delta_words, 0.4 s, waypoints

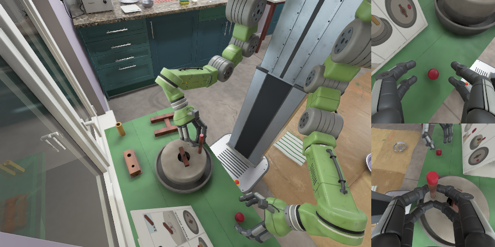R 55 535 360, 43 74 -52, -77 1 -64, 9, tips 19 -13 146, 18 12 146, -18 5 143, -18 -5 143. L 203 613 126, -55 81 20, 34 0 94, 70, tips 18 43 147, 18 -43 147, -18 -43 147, -18 42 147. Base. Camera 672, 1 76 65, 100 -1 0

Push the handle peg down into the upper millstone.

R right 1 down 15 away 1 tipaway 0 close 9t499522488i500468482m500475484r500525484 L right 0 open 1t500500500i500500500m500500500r500500500 B500500500
